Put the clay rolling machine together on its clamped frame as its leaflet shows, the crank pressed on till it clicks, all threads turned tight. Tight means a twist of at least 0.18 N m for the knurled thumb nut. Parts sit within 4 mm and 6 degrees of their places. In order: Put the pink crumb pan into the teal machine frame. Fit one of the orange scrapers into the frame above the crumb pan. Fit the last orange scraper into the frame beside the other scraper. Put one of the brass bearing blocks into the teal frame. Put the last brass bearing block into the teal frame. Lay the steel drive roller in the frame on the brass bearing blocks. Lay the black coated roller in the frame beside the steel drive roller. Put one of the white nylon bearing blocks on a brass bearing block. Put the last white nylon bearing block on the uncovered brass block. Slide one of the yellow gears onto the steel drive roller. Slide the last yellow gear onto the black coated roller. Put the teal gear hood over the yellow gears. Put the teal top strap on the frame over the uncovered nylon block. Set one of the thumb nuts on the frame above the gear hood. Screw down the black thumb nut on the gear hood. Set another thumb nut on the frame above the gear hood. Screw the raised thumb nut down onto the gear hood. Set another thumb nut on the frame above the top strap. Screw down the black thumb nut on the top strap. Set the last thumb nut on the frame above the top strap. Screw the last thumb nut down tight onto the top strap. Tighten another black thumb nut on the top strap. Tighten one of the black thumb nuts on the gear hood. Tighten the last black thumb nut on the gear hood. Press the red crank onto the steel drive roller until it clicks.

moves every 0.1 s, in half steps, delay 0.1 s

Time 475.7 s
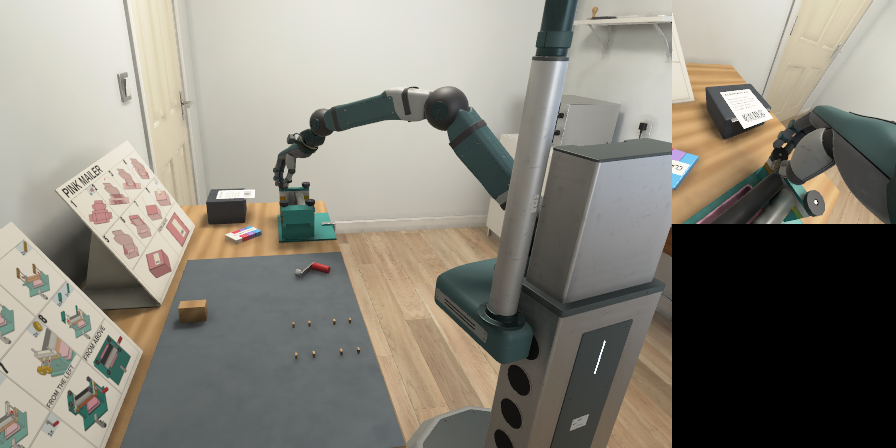C523 R461599568476596484444500583015t511533623i524561625m505564624e564533506

hold
Rt509525491i497489496m500487495
Rt503509498i499496499m501496499
R503500504500500500500t500499500i500501500m500501500
Rt500497500i500503500m500503500
Rt500495500i500505500m500505500
Rt502491500i500509500m501509500
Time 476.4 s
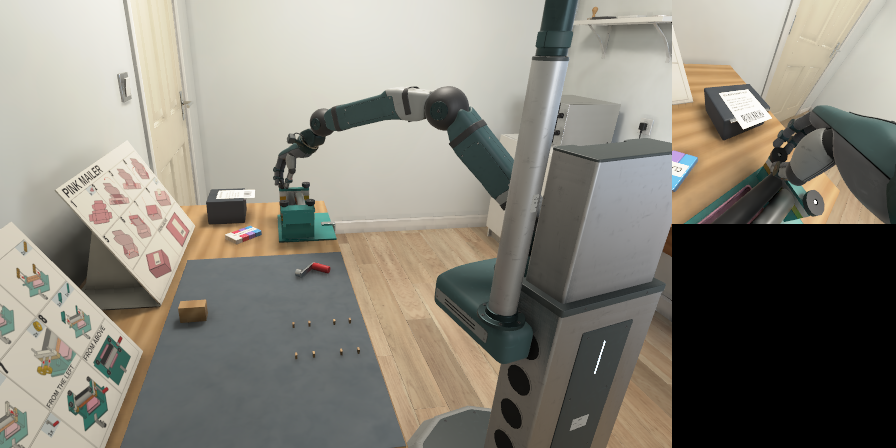C523 R461599568476596483444500583021t511529623i525565625m505567624e564533506

Rt503491501i499509500m501506501
R499500497t503495501i499505500m501502501
Rt502499501i499501500
hold
Rt501501500
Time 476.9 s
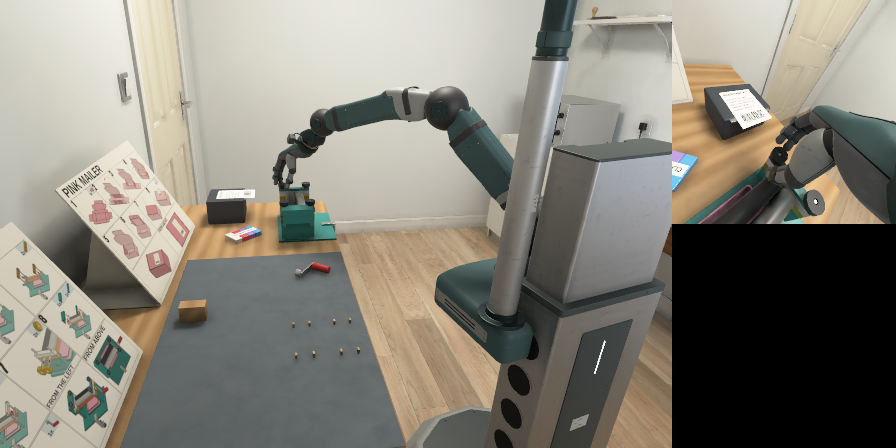C523 R461599568476596483444500583034t514522625i524572625m506571625e564533506

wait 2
R500500500509488495500
R500500500516476490500
R498498499519472487500
R496498498519470487500
R497498496519470487500
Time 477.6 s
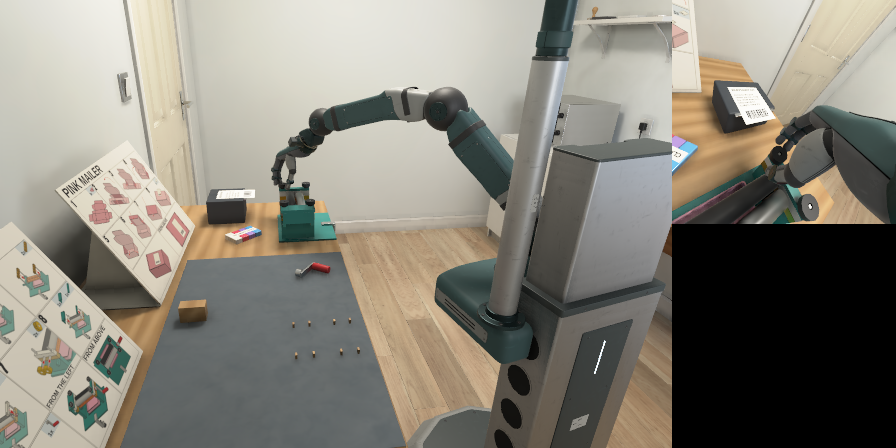C523 R461600568484598490433497574034t515523624i524572625m506571625e564534506

R499500497519470487500
R499500497519470487500
R499498497519470487500
R497498496519472487500
R497500496518472489500
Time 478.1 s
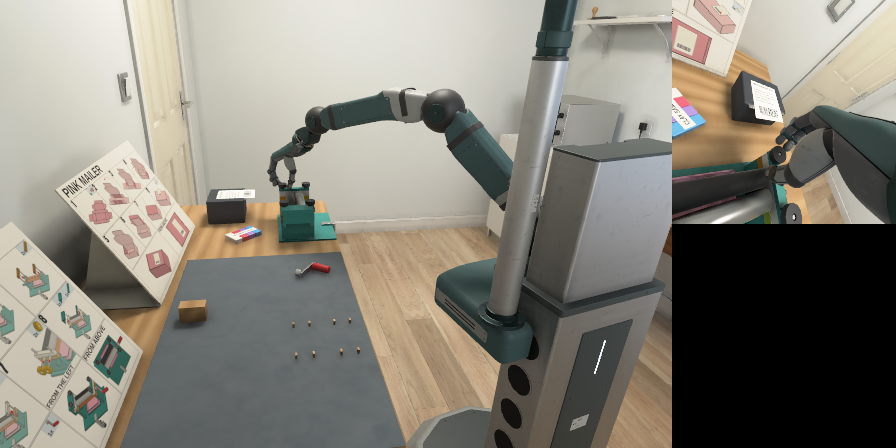C523 R461599568497600505415495552034t515523624i524572625m506571625e562535505

R497502496519472487500
R500502496519470487500
R500500496519470487500
R500500496518472489500
R499500497511484494500
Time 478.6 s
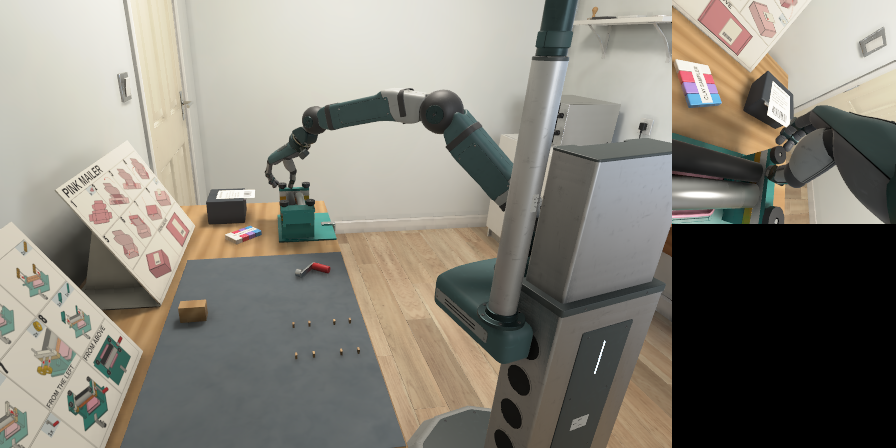C523 R461599568505597525403499524034t515523624i524572625m506571625e561535505

R500500500504494497500
hold
R500500500500500500500t500506500i500494500m500494500
Rt501504499i500497500m500498499
Rt502517496i499492498m500492497
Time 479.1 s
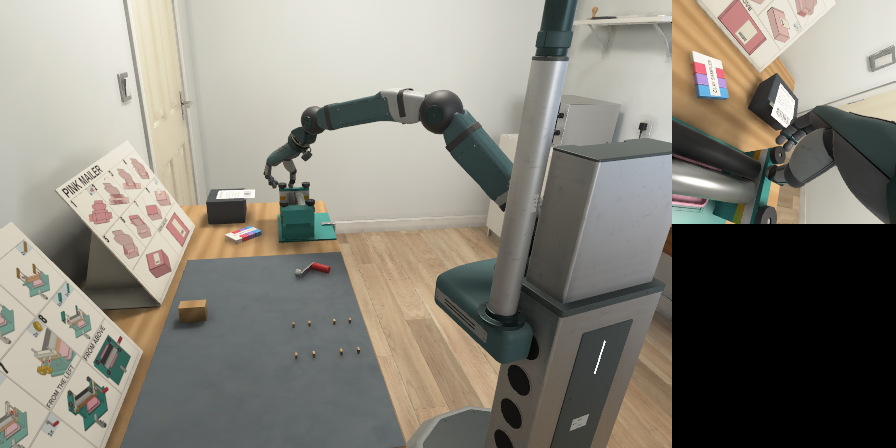C523 R461600568506596529402500518029t515525624i524569625m506569625e561535504

Rt500504500i500495500m500495500
Rm500497501
Rt500504499i500498500m500499500
Rt502521492i498491497m500492496
Rt504535483i497484493m499485492
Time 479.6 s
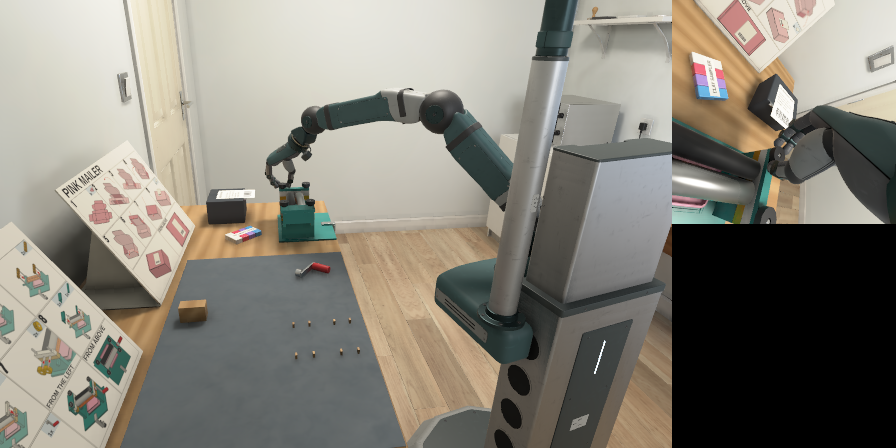C523 R461599568505596529402500519020t515530624i524565626m506565625e561535504

R502500501497502501500t505535482i497483493m499485492
R499498502490512502500t505536482i498480492m499483492
R500498504482524505500i498480493m500483493
R499498506479530508500
R499498506479530508500i496482494
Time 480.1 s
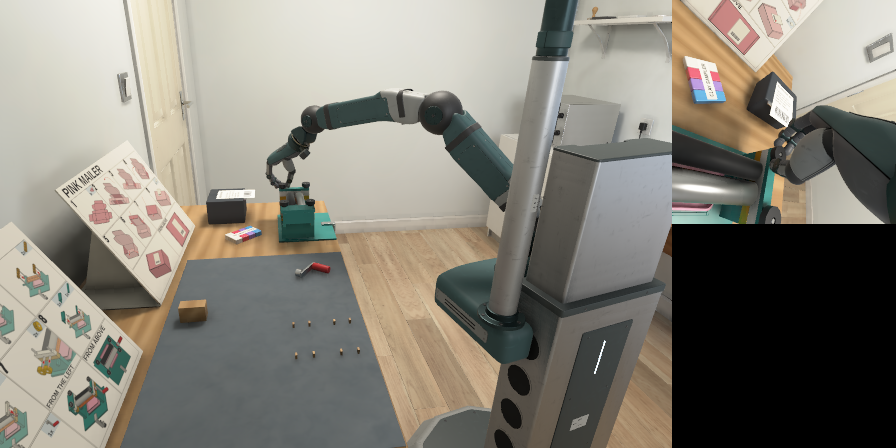C523 R461600568506597522404500527015t514533623i525563624m505564624e561536505

R501498507481530509500
R501498507480532510500t510536482
R504498506480532510500
R504498506481532513500
R504500506482532514500t512534484i497485494m499484493
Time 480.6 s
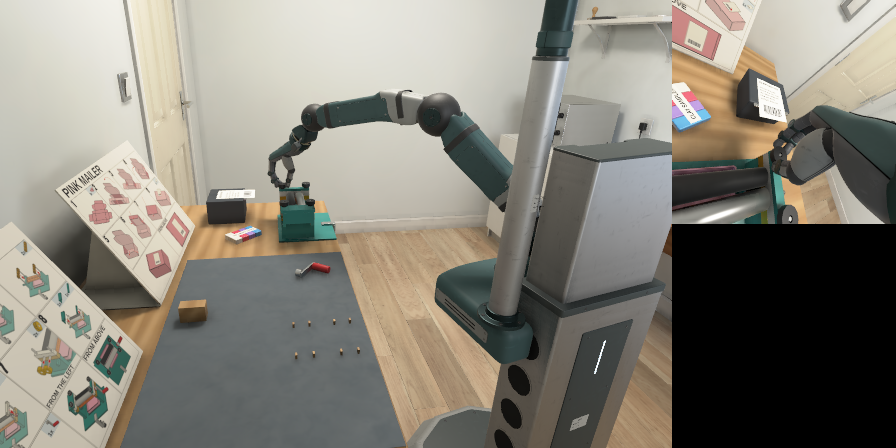C523 R461600568501600502415500552015t510533623i524562625m507564624e560537507

R504500506482532514500t513533484
R506500507482532514500t514532485i497486494m499485493
R506500507483532517500t515531486m499485494
R506500505484532519500
R506500505485528517500
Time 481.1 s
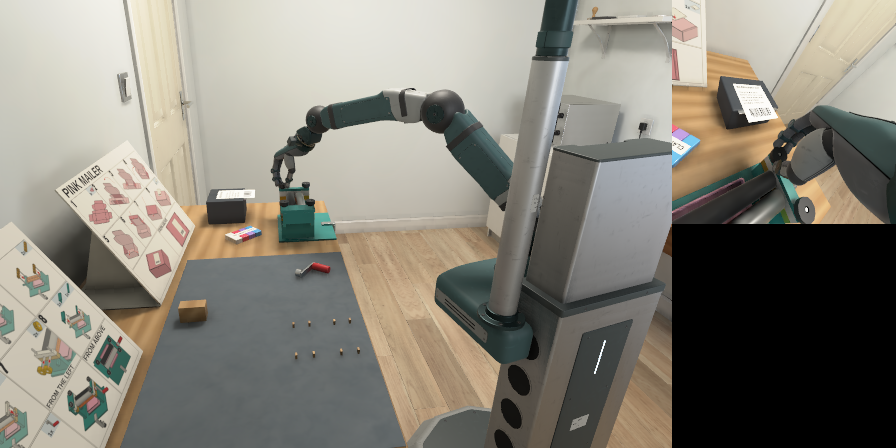C523 R461599568486598488433500574015t509533623i524562625m507564624e563535506

R505500504490518511500t516532485
hold
Rt517532485m498484493
hold
Rt514525490i497488496m498488495
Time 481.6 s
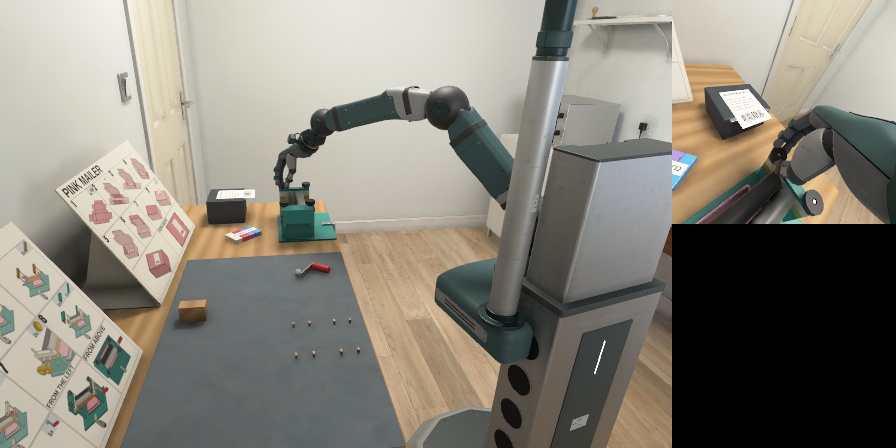C523 R461599568476596484443500582015t510533623i524562625m507564624e564533506

Rt505509498i499496499m500496499
R501500503t499499500i500501500m501501500
Rt499497500i500503500m501503500
Rt500496500i500505500m501505500
Rt504490501i500508500m500509501
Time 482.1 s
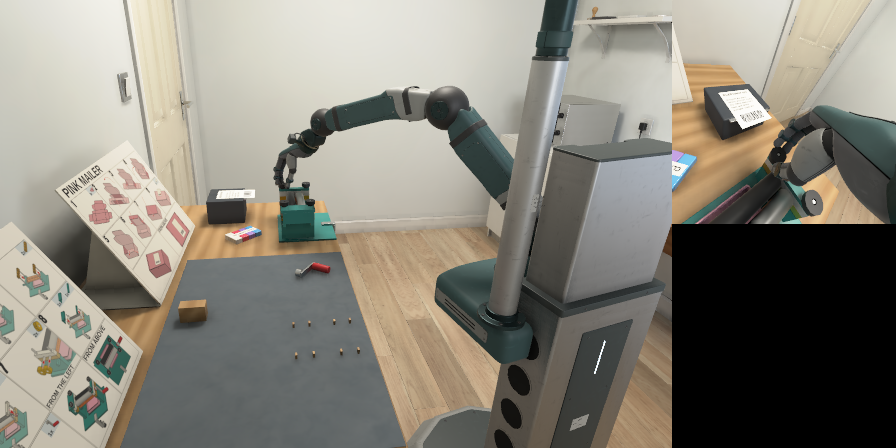C523 R461599568476596484443500582020t509530623i524565625m507566624e564533506

Rt506490501m500506501
Rt505494501i499503500m499502501
hold
Rt501501500
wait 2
R498500499507488494500
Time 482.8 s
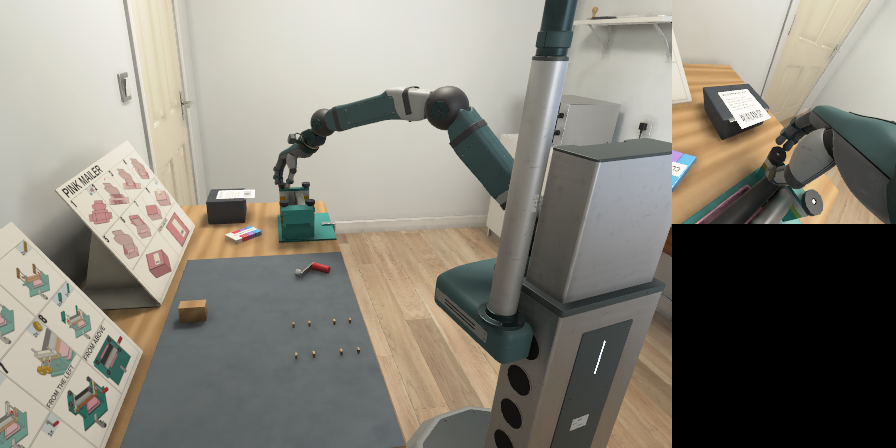C523 R461599569476596484444500583034t515522624i523571625m506572625e564533506

R497500496516476490500
R497500496519470487500
R497498496519470487500
R496498498519472487500
R497500496519472487500
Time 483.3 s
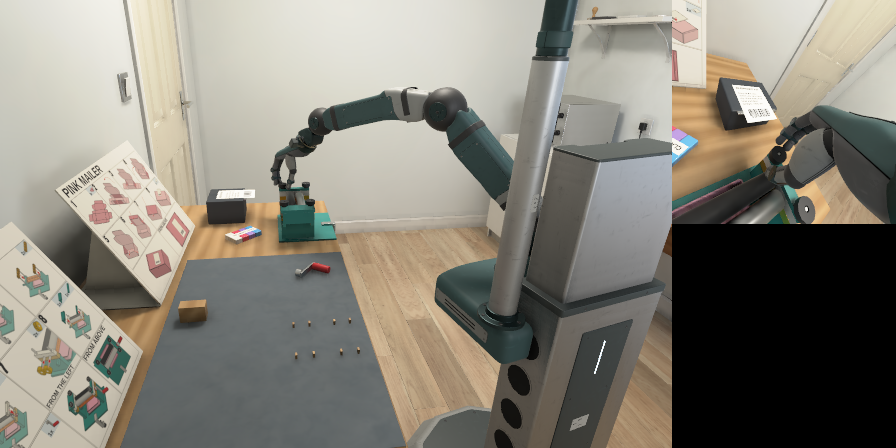C523 R461599568487599493428496570034t515522624i523571625m506572625e563534506

R497500496519470487500
R497498496519470487500
R497500496519472487500
R498500495519472487500
R498500495519470487500
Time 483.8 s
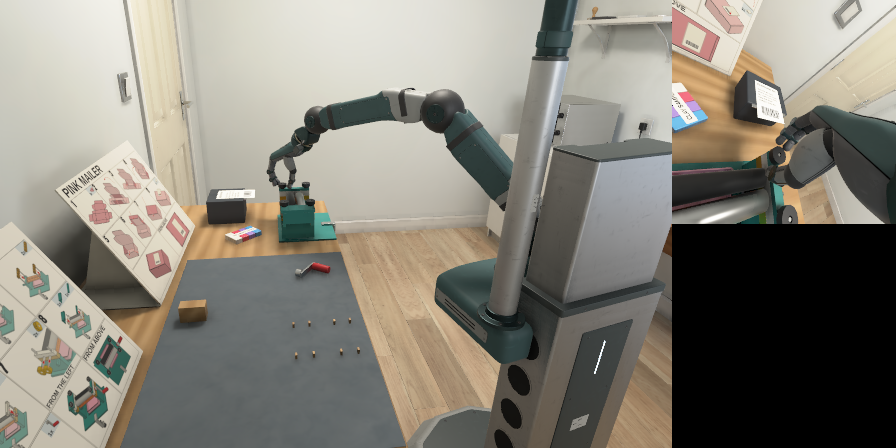C523 R461599568499600509412495547034t515522624i523571625m506572625e562535505

R498500495519470487500
R500502496518472489500
R499502497518474489500
R499500497512482493500
hold
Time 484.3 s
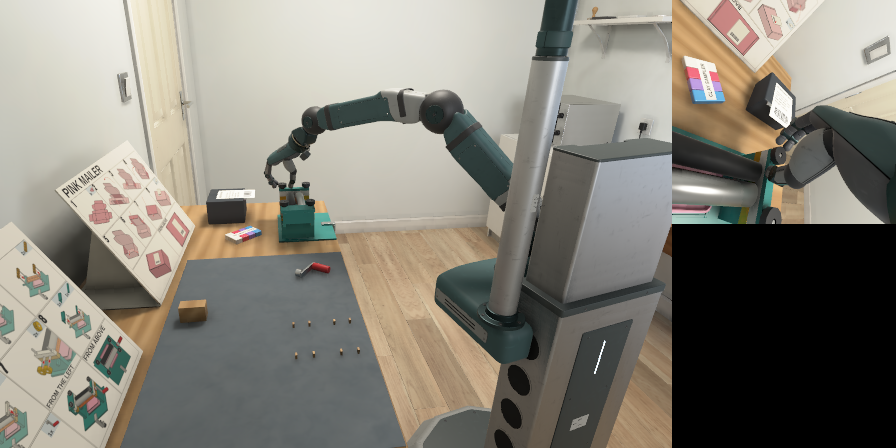C523 R461600568505596527402499521034t515522624i523571625m506572625e561535505

hold
Rt501505500i500495500m500494500
Rt501503500i500498500m500498500
Rt502516497i499493499m500492498
Rt500504500i500496500m500495500
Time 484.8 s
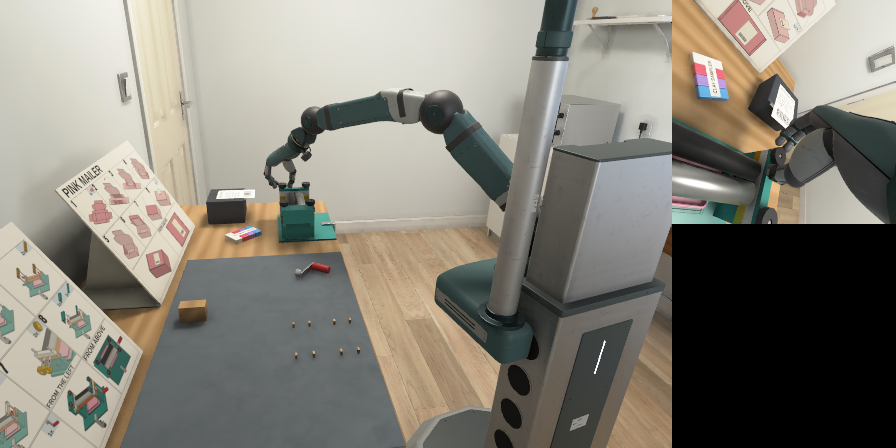C523 R461600568506596529402500518028t515525624i523568625m506568625e561535504

hold
Rt499495501i501497501m500502501
Ri501496500
Rt500503499i500499499m500497499
Rt502521494i498492497m499488496
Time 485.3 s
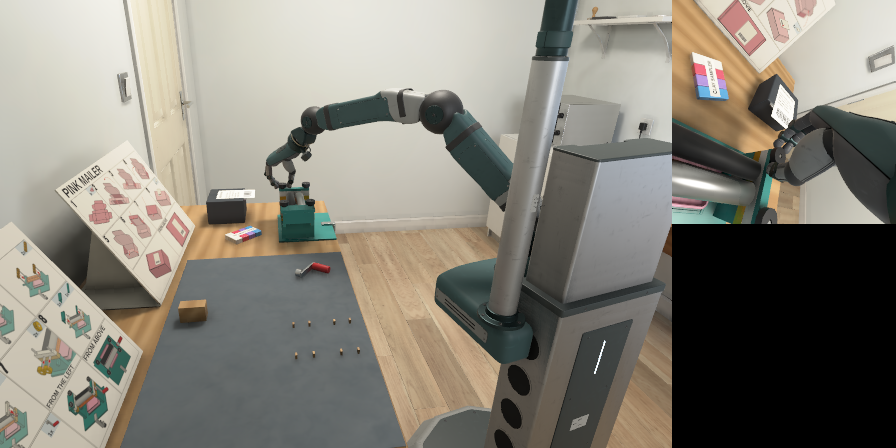C523 R460600568505596529402500519024t515526624i524563626m507567626e561535504

Rt504535486i497485494m499481492
Rt504535484i497483493m499481491
Rt503527489i498487495m499485493
R501498503497502501500t503531486i498485494m499483492
R500498504490512502500t504534484i498483494m499481491
R500498504482524505500t504536482i498483493m499480490
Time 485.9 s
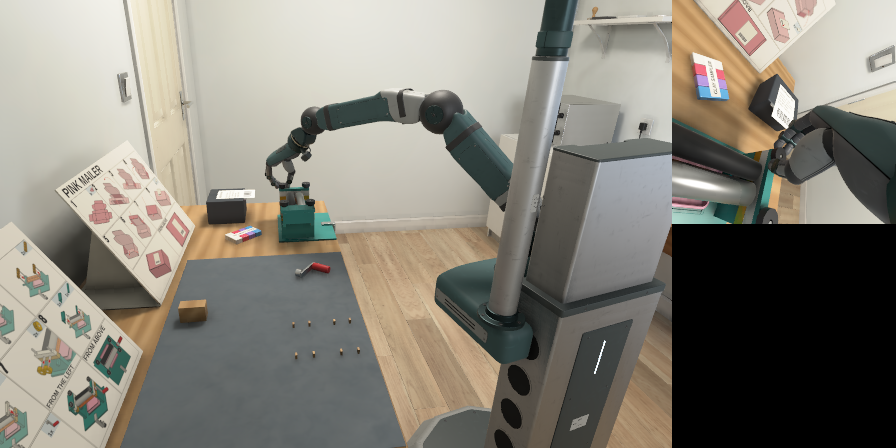C523 R461600567506596528402500519016t516532623i523561624m506563625e561535504

R502498505479530508500
R501498507479532508500i497485494m498480491
R501498507480530510500t506534484i497486494m500481491
R502498505480530510500t506532485m501483493
R502498505480532510500t507531486i497487495m502485493
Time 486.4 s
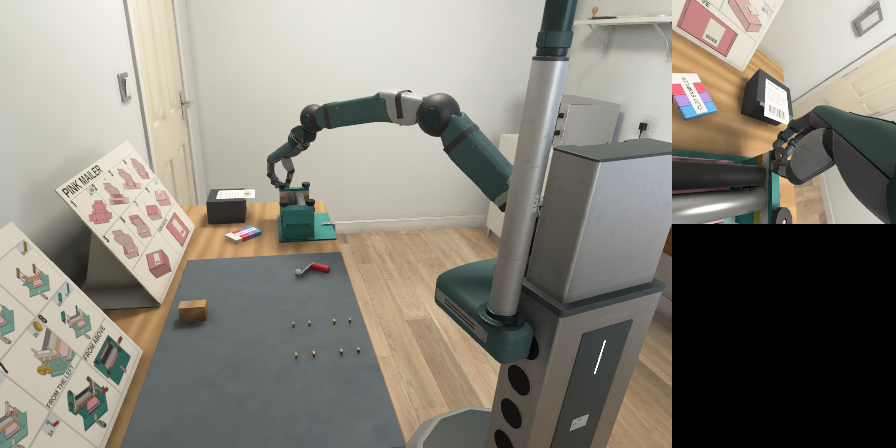C523 R461600568504599509410500543014t512532623i525560624m504562624e560537506

R504498506482532511500t508529487i497488495
R504498506482532514500t509527489i497489496m501485494
R504498506482532514500t510526490i497490496m500485494
R506498505483532517500t511525490
R506500505483532517500t512524491m499485494
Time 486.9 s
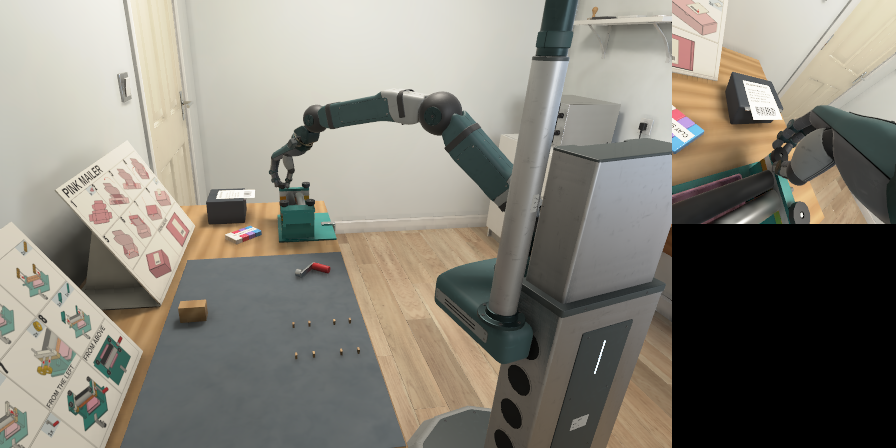C523 R460600568491599491427500569014t509532623i525560624m507564625e562536506

R506500505483530517500t514523491i496491496m498486494
R506500505485528517500
R505500503490518511500t515523491i497489496
Rt516527489i497486495m499484493
Rt517531486i497484494m499482492
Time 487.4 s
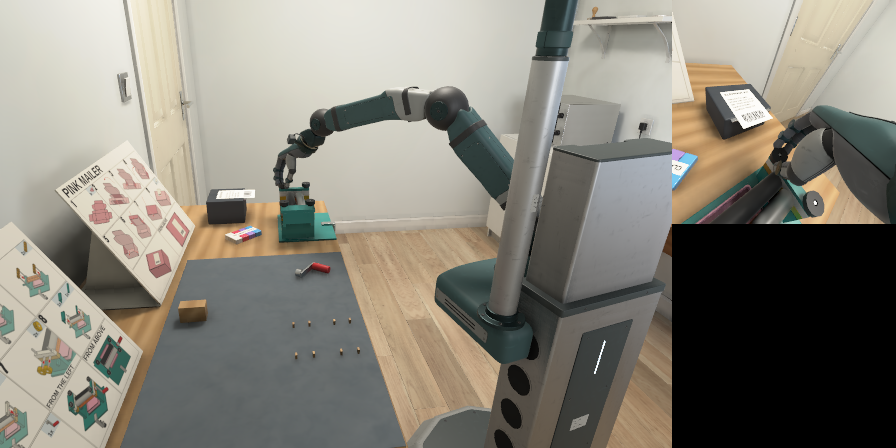C523 R461599568476596484443500582015t508533623i524562625m506564625e564533506

R500500500i497483493m499481491
Rt514524491i497487495m500486494
Rt505508498i499496499m501495498
Rt500499500i500502500m501501500
Rt501497500i500504500m500503500
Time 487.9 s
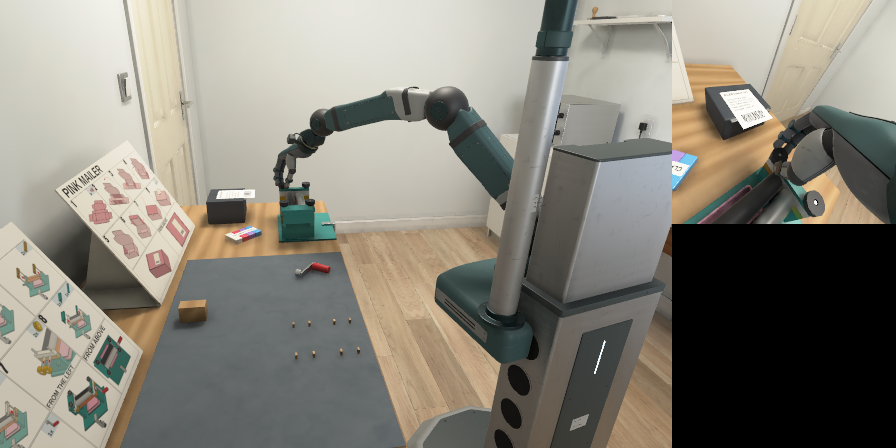C523 R461599568476596484443500582016t507532623i524562625m506564625e564534506

Rt501495500i500505500m499505500
Rt505490501i500509500m500508500
R504500502t507490501i500506500
R503500504t506494501m501502500
Rt504499501
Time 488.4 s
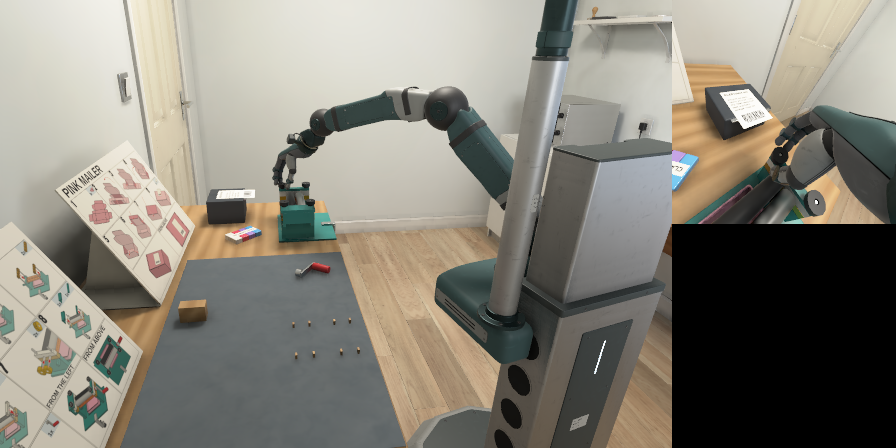C523 R461600568476596483444500583033t511523623i524570625m506572625e564533506

hold
hold
R501474494503496499500
R502454486505492498500
R503462470510482493500
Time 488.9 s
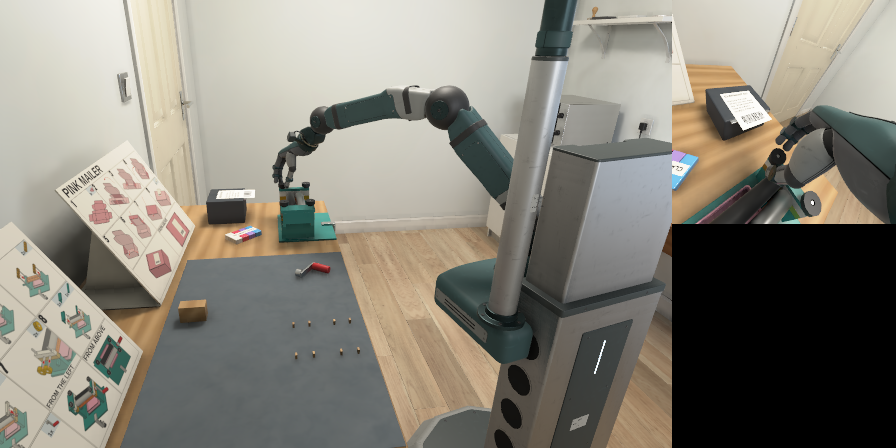C523 R461596568477596484442499582034t515522624i524571625m507571625e564533505

R503484460513474491500
R502498453516470490500
R503498451518468491500
R505498452518468489500
R505500452517468488500
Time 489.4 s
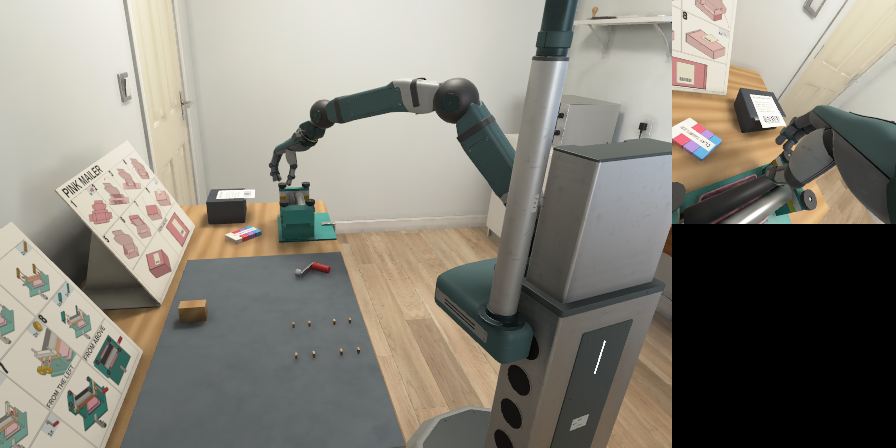C523 R463593557488599494424495564034t515522624i524571625m507571625e568528500

R503500451516470490500
R503498451518470491500
R503500451518468491500
R505500452518468491500
R505500452518470491500
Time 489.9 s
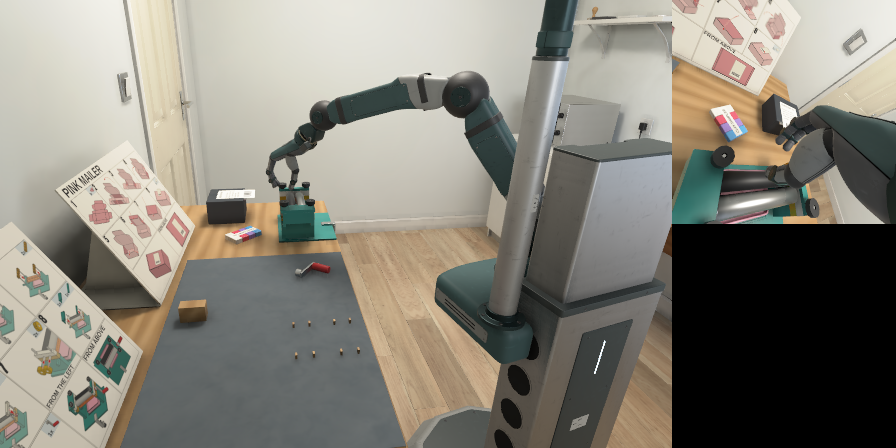C523 R464593544498600510407494536034t515522624i524571625m507571625e571524493

R505498452517470492500
R506500450517468492500
R505502452518468491500
R504504453517470492500
R503508460514474493500
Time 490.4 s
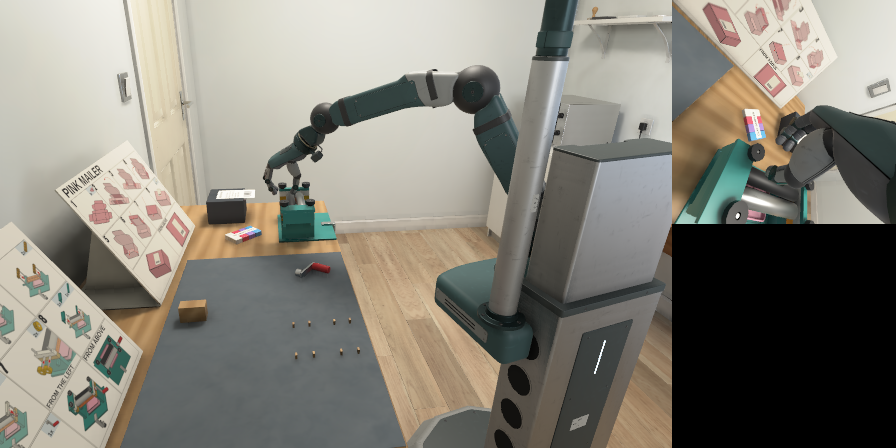C523 R466593533500597524400498510034t515522624i524571625m507571625e574521489

R504510473509484495500
R501510489
hold
R500502500
hold
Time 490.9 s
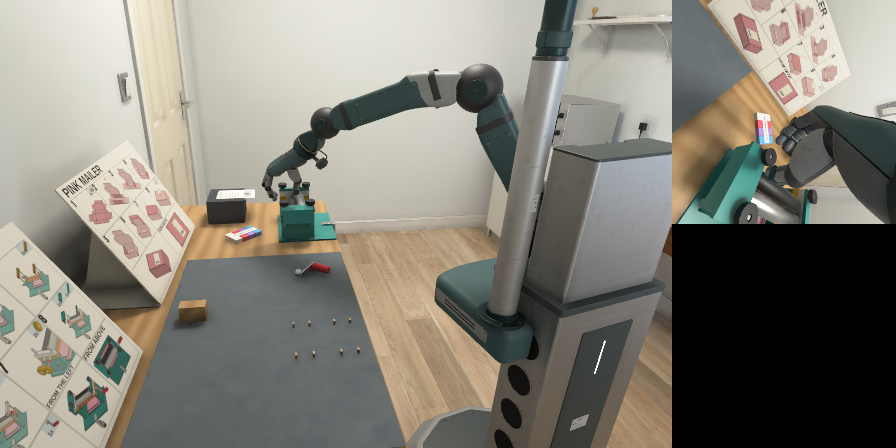C523 R466595529500596529400500500034t515522624i524571625m507571625e575520487

hold
R501518498
R501532498t501506500i500495500m500494500
R501524498t501503500i500497500m500497500
R500508500t501511498i499496500m500495499
Rt500503500i500497500m500496500
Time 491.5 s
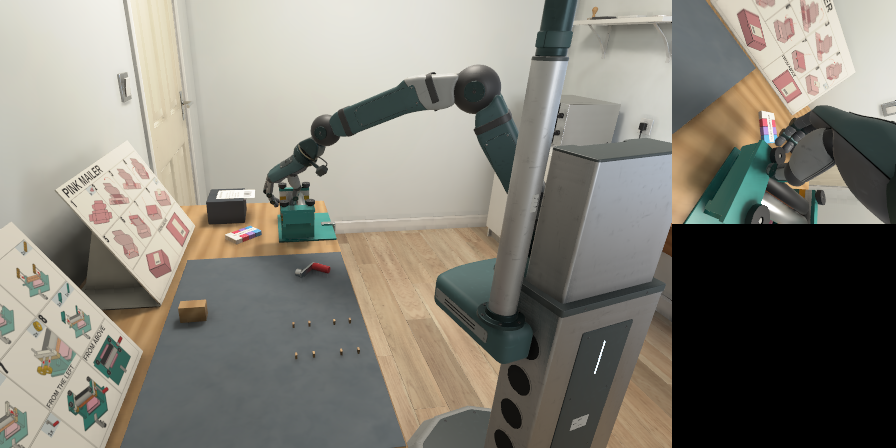C523 R466599529500596529400500500026t515527624i524568625m507568625e574521487

Rt500503500i500497500m500496500
Rt500496501i500497501m500496501
Ri500496500m500501500
Ri500496500
Rt501512497i499495498m499494497
Rt502528491i498488496m499486495
Rt504540481i497482492m499480491
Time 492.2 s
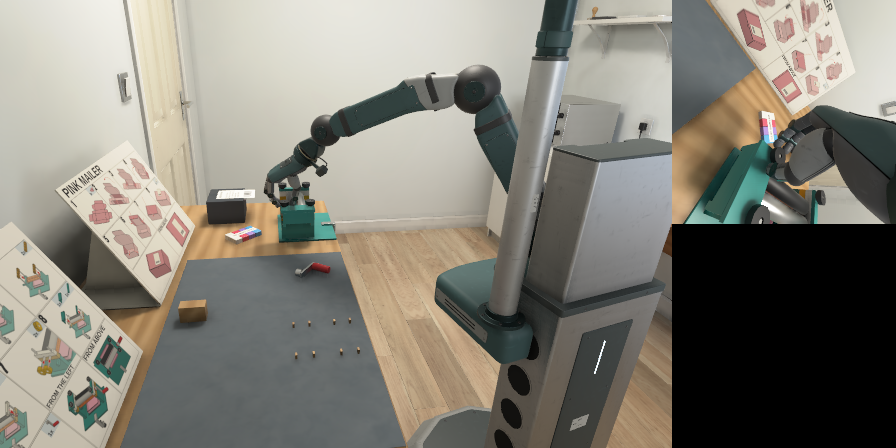C523 R466600529500596529400500500022t515527624i524563625m506565625e574521487

Rt503533486i498484494m499484493
R500500500498502499500i498483494m499484493
R499498502491512500500t503532486m499483493
R500498504481522502500t503533485m500483492
R500498504477528502500t503535483i496483493m500482491
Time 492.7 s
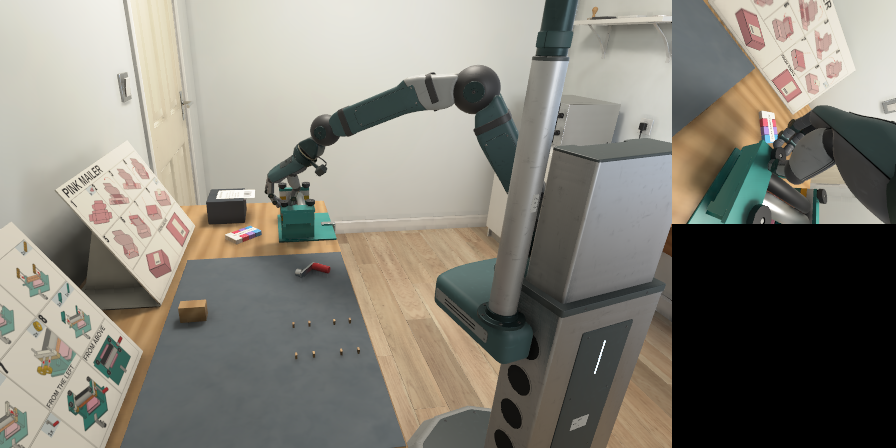C523 R466600529501597524400500506016t516531624i525561625m506563625e573521488

R500500504477530502500t503529488i497487495m499485493
R502500505478532505500i497487495m499484493
R502500505480532506500t504528488m498485493
R502500505479530508500t504531487i497486495m499484493
R504500506479532508500
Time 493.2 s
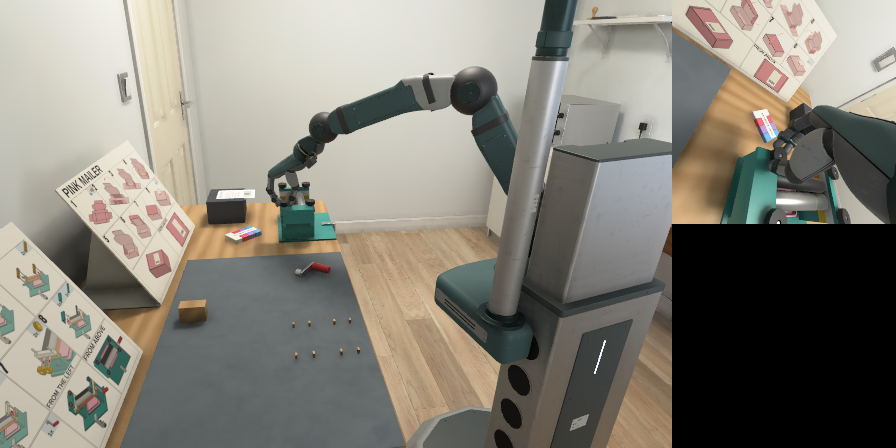C523 R466600529501600506405500530016t515531624i524561625m507563624e573522489

R505500504481532509500
R505500504480532510500t503529488m500485494
R505500504481532513500
R505500504481530513500
R505500503481530513500t502527489i497487495m499486495
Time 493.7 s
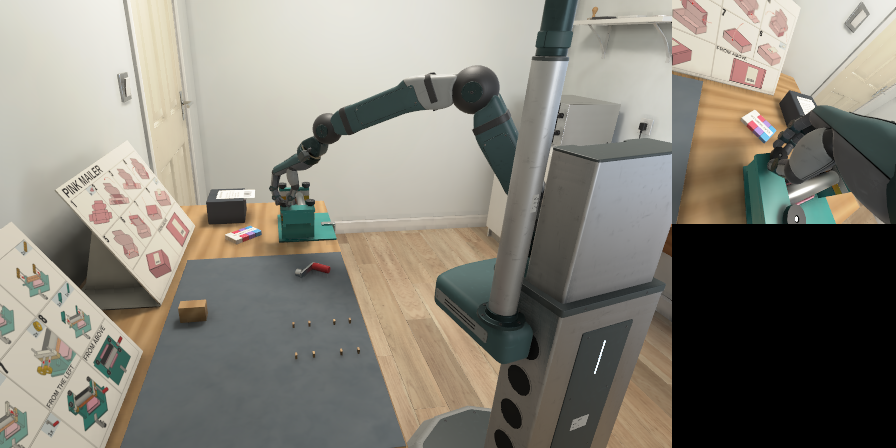C523 R466600529490599487419499559016t516531624i524561625m507563624e575521489

R505500503482528514500
R505500503489518510500
hold
hold
Rt501521493i499490496m500489496
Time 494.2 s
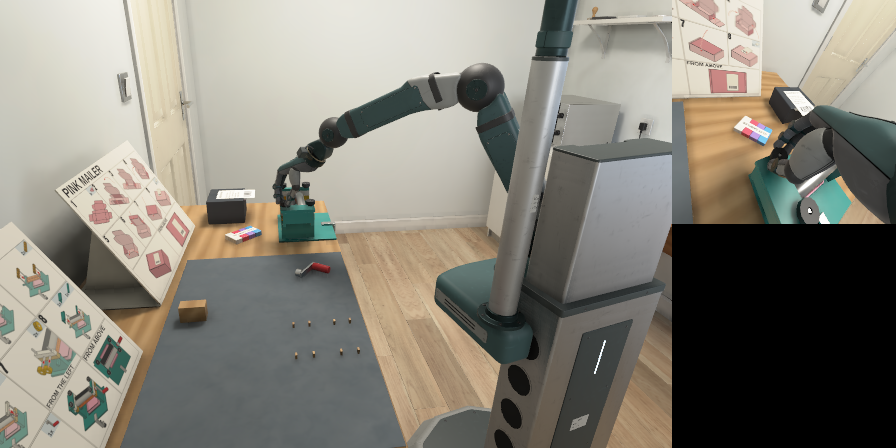C523 R466600529479596479429500571016t516531624i523562625m506563624e576520489

Rt500507498i500497499m500496499
Rt500499500i500501500m500501500
R503500499t500497500i499503500m500503500
Rt500496500i499505500m500505500
Rt499492500i500509500m500509501
Ri500509500
R499500497t499496500i500505500m500503501
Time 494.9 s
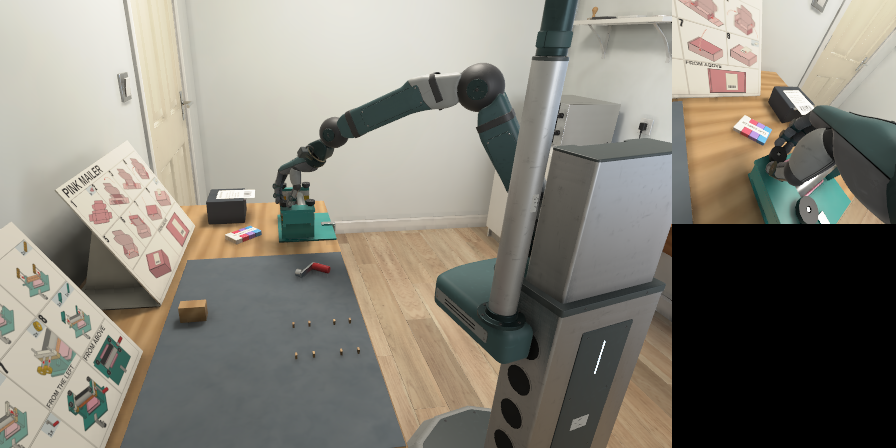C523 R467600529479596479430500571027t516526624i523567625m506568625e576520489

Ri500501500
Ri500498500m500499500
hold
hold
R498498499509488495500
R499498497517476492500
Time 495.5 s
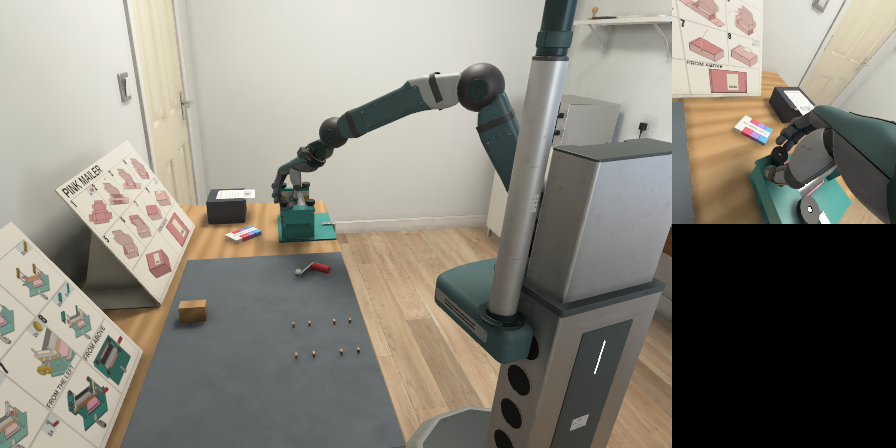C523 R466600529479596479429500571034t515522624i523571625m506571625e576520488

R498498499522470490500
R498498499522470490500
R499500497521470492500
R500500496521472492500
R499498497522470490500
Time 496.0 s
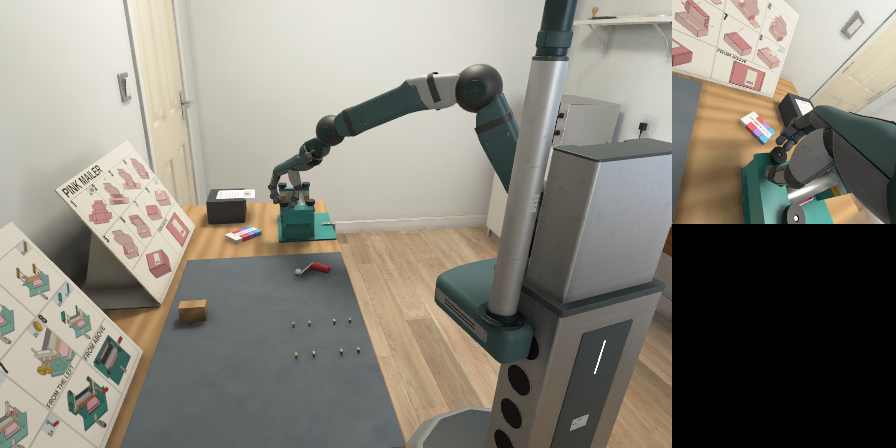C523 R466600529491599494414495551034t515522624i523571625m506571625e575521488

R497500496522470490500
R498500495521470492500
R500500496519472491500
R500500496520472490500
R500502496522470490500
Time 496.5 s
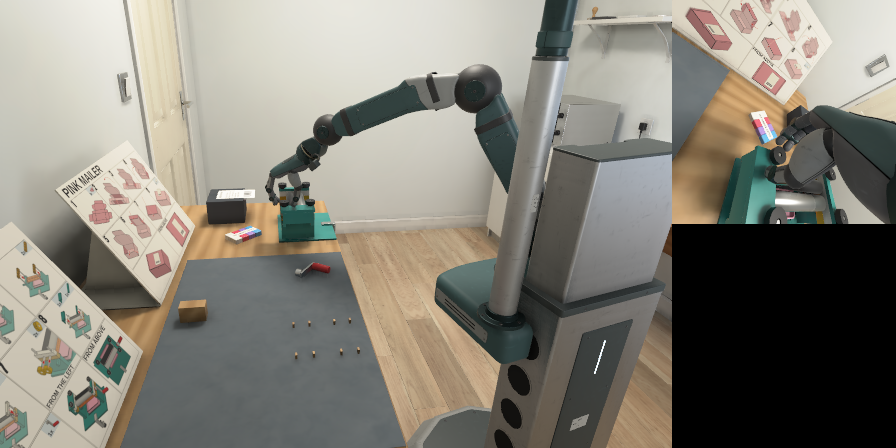C523 R467599529498599512403495524034t515522624i523571625m506571625e574521488

R500500496521470492500
R499500497519474493500
R499500497513482495500
hold
hold
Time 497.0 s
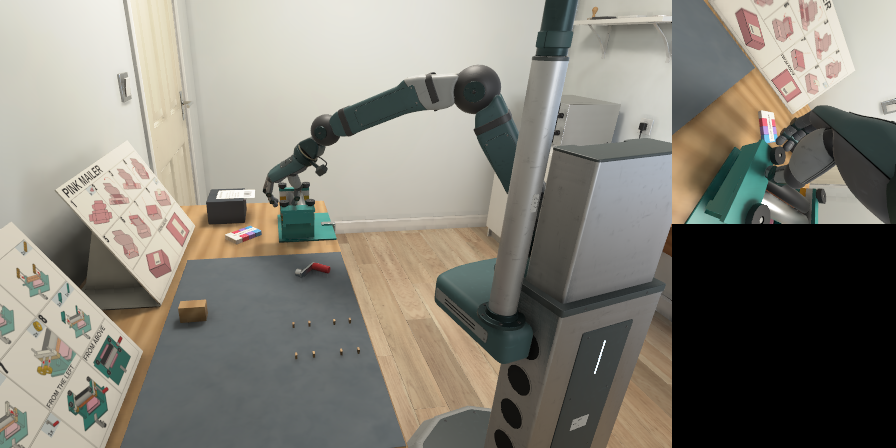C523 R466599529500596529400500499034t515522624i523571625m506571625e574521487

Rt500505500i501494500m500494500
Rt500504500i501496500m500497500
Rt501511498i500495499m500494498
Rt500503500i500495500m500495500
Rt500503500i500495500
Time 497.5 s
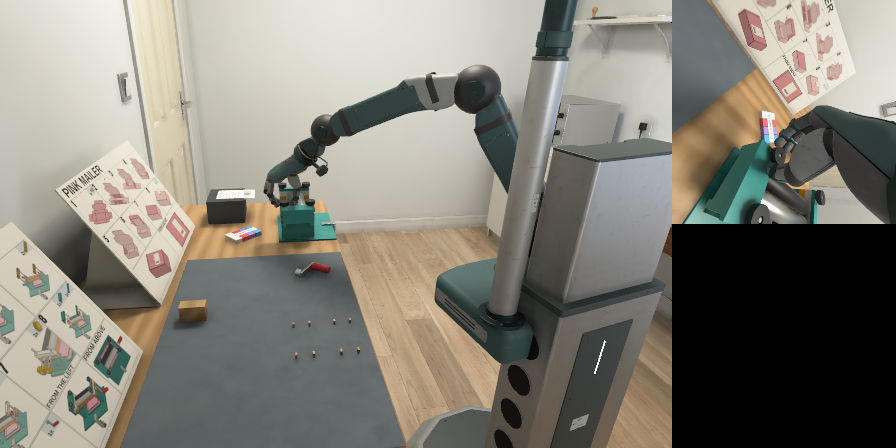C523 R466599529500596529400500499025t516527624i524567625m506567625e574521487

Rt499496501m500500501
Rt500505499i499497499m500497499
Rt502521493i498490496m499490495
Rt504535485i497483493m499483492
Rt503528488i498485494m499486493
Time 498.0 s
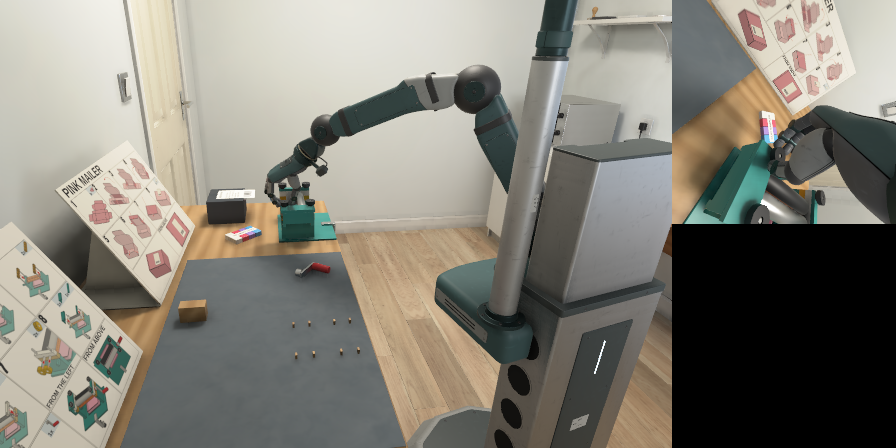C523 R466600529500596529400500499017t516531623i524562625m506563625e574521487

R501498503497502501500t502525490i498486495m500486494
R501498503490512502500
R500498504481524502500
R499498506477530502500t502526489i497486495m499485494
R499498506477530502500t503527489
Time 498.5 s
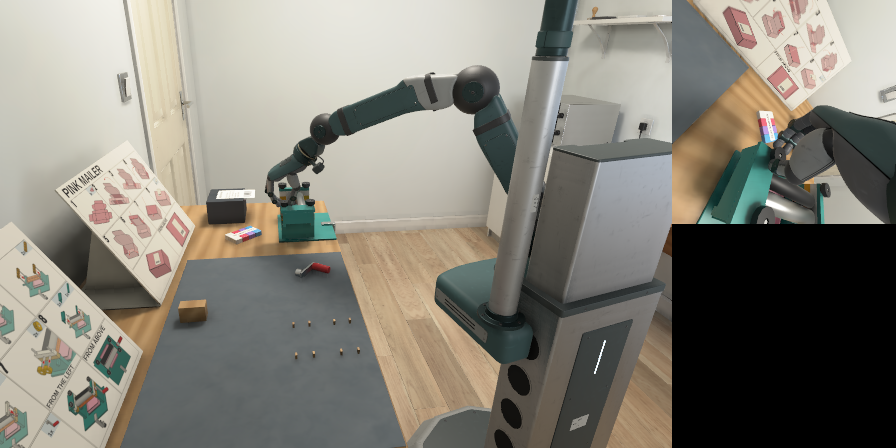C523 R466600529502598518401499514016t515531623i524561625m507563625e573522488

R502498505478530505500t504531486i497485494m498483492
R502498505480532506500t505534484i497483493m498481491
R504498506479532508500t505536483i497482493
R504498506479532508500
R504498506481532509500
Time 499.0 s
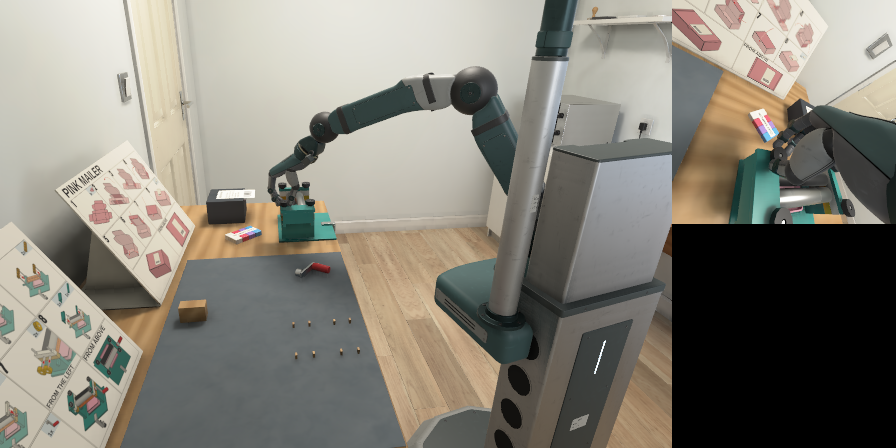C523 R466600529500600500408500539014t515533623i525561625m503562624e573522489

R502498505480532510500t505533484m502484492
R502498505481532513500t506530486i495483493m502485493
R504498506482530514500t507528488i495485494m502486494
R505500504482530516500t507526489i496486494m501487495
R505500504482528514500t507524490i497486494m501488495
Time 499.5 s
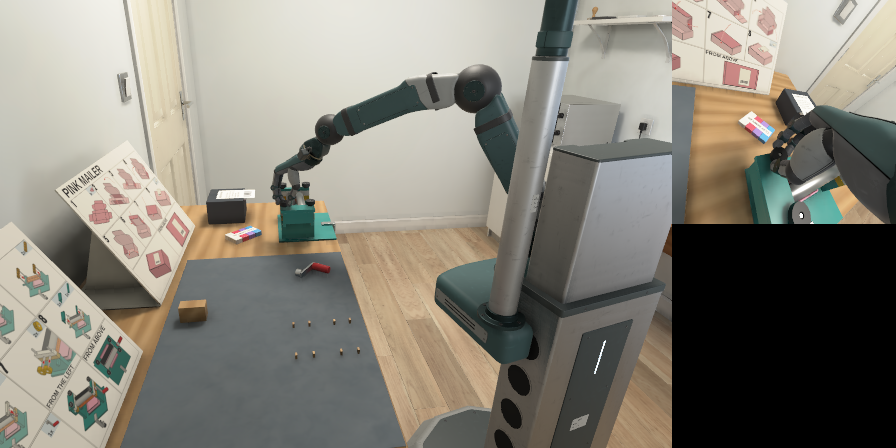C523 R466599529487598484422500563014t513532623i524561625m504562624e575521489

R503500504489518510500t506523491m501489496
Rt506522491i496486494
Ri496487495
Rt506524490i496486494
Rt505520493i497489496m500492497
Rt502507498i499496499m500497499
Rt500499500i500501500m500501500
Rt500497500i500503500m500503500
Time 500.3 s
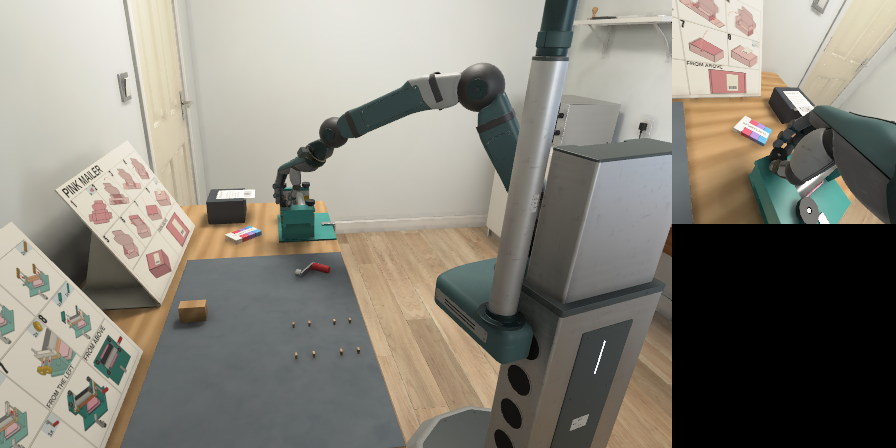C523 R466599529479596480429500571017t513530623i525562626m505562624e576520489

Rt500495500i500505500m500505501
Rt501492500i500509499m501510501
Ri499509499m501509501
Rt502496501i499505500m501504501
R501500498
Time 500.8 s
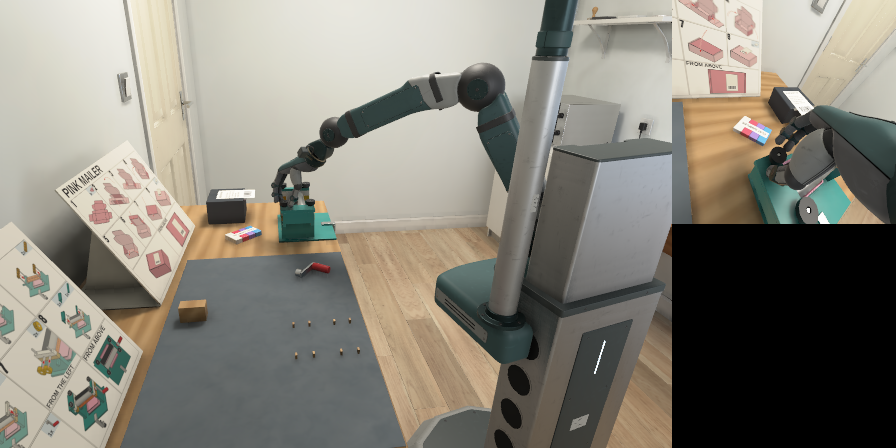C523 R467599529479596480429500571034t514522623i524572625m506572625e576520489

Ri500499501
hold
Ri500499500
hold
R500500500501498498500
R500500500509488495500
R498498499517478492500
